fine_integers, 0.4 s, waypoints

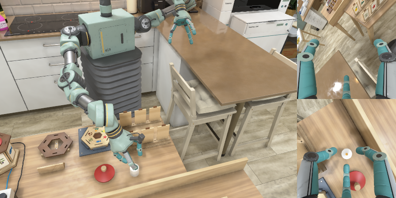R 738 -218 87, 30 29 -91, 28 -94 -21, 56, tips 0 -36 146, 31 18 147, -31 18 147. L 356 309 337, 66 -23 -71, -49 -85 -18, 142, tips 0 82 147, 71 -41 147, -71 -41 147. Camera 1199 -444 808, -66 41 -63, 52 86 2
73791,-21763,8734,-28196,-3581,-4951,5587,0,-3586,14627,3123,1790,14678,-3110,1803,14666,35634,30869,33728,27510,-8461,11837,14210,0,8202,14656,7111,-4104,14652,-7111,-4101,14653

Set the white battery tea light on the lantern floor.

74033,-21662,3186,-28162,-3581,-5042,5595,0,-3596,14625,3162,1800,14685,-3163,1789,14684,35662,30873,33719,27523,-8435,11840,14210,0,8202,14656,7111,-4104,14652,-7112,-4102,14652
